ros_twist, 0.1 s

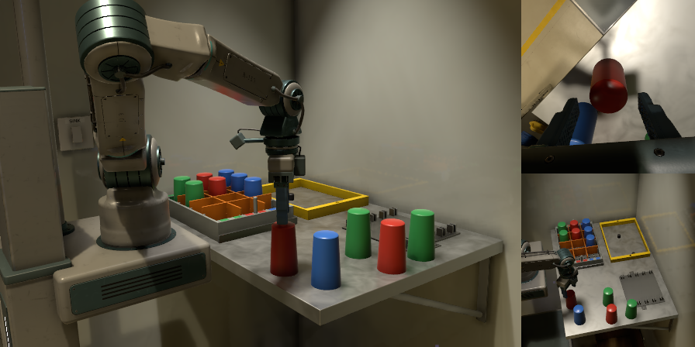R 283 -222 125, 0 0 -100, 63 77 0, 65. Base. Camera -288 -1002 413, 54 81 -21, 83 -56 -3

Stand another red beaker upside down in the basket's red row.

twist: {linear: {x: -0.002, y: 0.004, z: -0.094}, angular: {x: 0.00, y: 0.00, z: 0.00}}
gripper: {position: 0.065}
cmd_vel: {linear: {x: 0.000, y: 0.000}, angular: {z: 0.00}}
